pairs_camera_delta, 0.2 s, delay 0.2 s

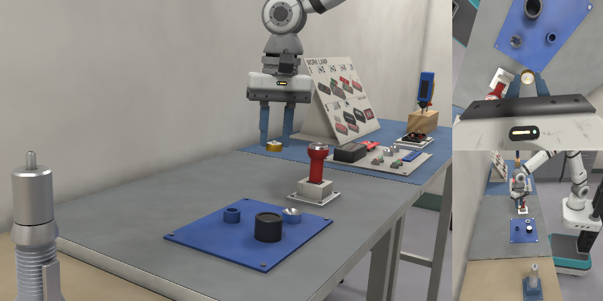R 90 -20 892, -6 97 22, -100 -4 -9, 30. Camera 1121, 4 -97 -23

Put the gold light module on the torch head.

position x=+73 y=-32 z=+71 rotation rx=+0.2 ry=+0.1 rz=-0.3 grip=-5
